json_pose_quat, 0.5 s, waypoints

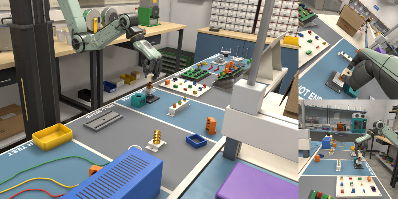R 668 -152 997, 0 0 -100, 97 -26 0, 8, tips 19 38 147, 21 76 149, 8 54 76, -13 51 68. Camera 1037 -1266 1412, -29 86 -41, 94 34 6
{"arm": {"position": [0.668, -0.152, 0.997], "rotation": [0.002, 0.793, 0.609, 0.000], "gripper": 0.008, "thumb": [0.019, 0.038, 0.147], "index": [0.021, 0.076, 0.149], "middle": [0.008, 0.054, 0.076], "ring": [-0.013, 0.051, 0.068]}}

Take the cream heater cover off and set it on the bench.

{"arm": {"position": [0.687, -0.082, 0.972], "rotation": [0.001, 0.793, 0.610, -0.001], "gripper": 0.000, "thumb": [0.026, 0.080, 0.127], "index": [0.030, 0.032, 0.126], "middle": [0.008, 0.053, 0.076]}}
